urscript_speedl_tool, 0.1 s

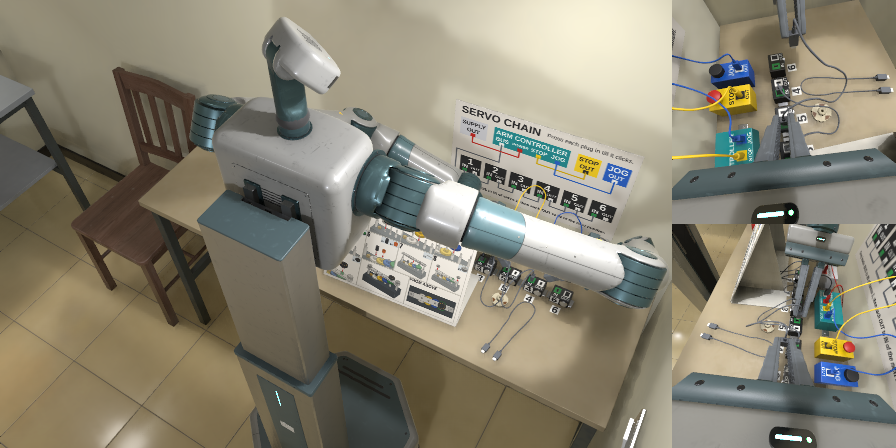R 465 1390 999, -57 74 36, 53 0 85, 14. L 375 1454 1101, 47 82 -33, -56 -1 -83, 14. Base. Camera 1528, -6 75 66, 100 8 0

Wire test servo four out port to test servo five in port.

speedl(in_tool([-0.071, 0.096, 0.108, 0.00, 0.00, 0.00]), a=5) # right
rq_move(255) # right
speedl(in_tool([0.000, 0.000, 0.000, 0.00, 0.00, 0.00]), a=5) # left
rq_move(255) # left
set_base([0.000, 0.000, 0.00])
